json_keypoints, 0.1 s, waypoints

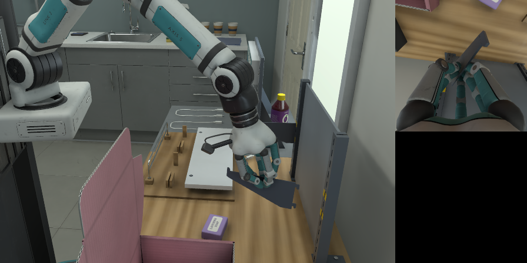R 633 -341 191, 31 -7 -95, 81 55 22, 1, tips 0 -12 145, 9 -3 148, 2 3 149, -6 8 148, -10 -5 145. Base. Camera 406 -1040 628, 10 91 -40, 99 -11 0
{"arm": {"points": [596.1, -332.1, 304.9, 624.4, -346.7, 188.7, 641.4, -335.0, 193.3], "thumb": [0.0, -12.0, 145.4], "index": [9.3, -3.1, 147.6], "middle": [1.6, 2.8, 148.5], "ring": [-6.3, 8.3, 148.3], "little": [-10.4, -4.9, 144.7]}, "base": [0.0, 0.0, 0.000]}

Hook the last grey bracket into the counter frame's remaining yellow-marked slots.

{"arm": {"points": [603.5, -366.7, 306.4, 629.3, -384.2, 188.5, 661.1, -356.8, 199.3], "thumb": [0.0, 6.0, 134.1], "index": [-23.5, 5.9, 118.8], "middle": [-17.8, -24.0, 122.7], "ring": [14.1, -19.2, 120.7], "little": [9.8, 7.1, 129.6]}, "base": [-0.1, 0.4, 0.000]}
